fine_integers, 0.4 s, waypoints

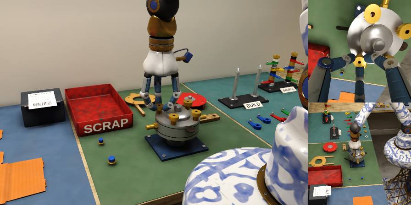R 468 -6 120, 0 -1 -100, -89 46 0, 18, tips 0 -18 146, 14 9 146, -14 9 145. Base. Camera -65 379 429, 75 -52 -42, -56 -83 3
46763,-643,12016,16231,-26823,73,1833,0,-1765,14583,1419,941,14604,-1448,857,14543,0,0,0

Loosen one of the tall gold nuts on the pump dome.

46703,-668,12076,24812,-19189,-25,441,0,-385,13890,-215,-351,13578,297,114,13633,-11,-14,0
